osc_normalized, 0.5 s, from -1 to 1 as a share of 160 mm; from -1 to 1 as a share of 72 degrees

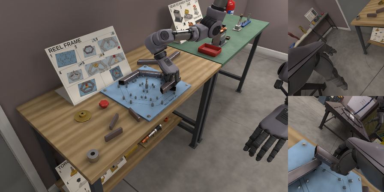R 365 -209 938, 0 1 -100, -31 95 1, 24, tips 14 27 124, 22 66 125, 5 66 125, -12 42 56, -28 39 51. L 416 312 1035, 0 0 -100, -100 0 0, 96, tips 15 12 123, 26 -105 124, 5 -106 125, -16 -106 122, -40 -102 103. Base. Camera 951 479 1546, -42 -67 -62, -85 52 1

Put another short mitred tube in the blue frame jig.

[0.200, 0.062, -0.055, -0.001, -0.002, 0.001, 0.82, 0.000, 0.000, 0.000, 0.000, 0.000, 0.000, 0.000, 0.000, 0.000, 0.000, 0.000, 0.000, 0.000, 0.000, 0.000, 0.000, 0.000, 0.000, 0.000, 0.000, 0.000, -1.00, 0.000, 0.000, 0.000, 0.000, 0.000, 0.000, 0.000, 0.000, 0.000, 0.000, 0.000, 0.000, 0.000, 0.000, 0.000, 0.000, 0.000, 0.000]
